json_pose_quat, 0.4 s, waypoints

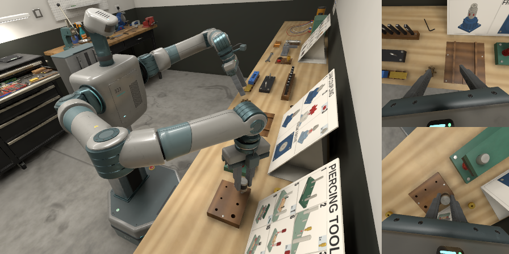R 729 -198 64, 0 0 -100, 70 71 0, 29. L 585 336 128, 43 8 -90, 19 -98 0, 91. Base. Camera 815 -636 629, -41 70 -59, 89 44 -10
{"right": {"position": [0.729, -0.198, 0.064], "rotation": [0.001, -0.380, -0.925, 0.000], "gripper": 0.029}, "left": {"position": [0.585, 0.336, 0.128], "rotation": [0.020, -0.971, -0.092, -0.222], "gripper": 0.091}, "base": [0.000, 0.000, 0.000]}

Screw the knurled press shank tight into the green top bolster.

{"right": {"position": [0.725, -0.182, 0.140], "rotation": [0.001, -0.332, -0.943, 0.000], "gripper": 0.000}, "left": {"position": [0.584, 0.336, 0.128]}}
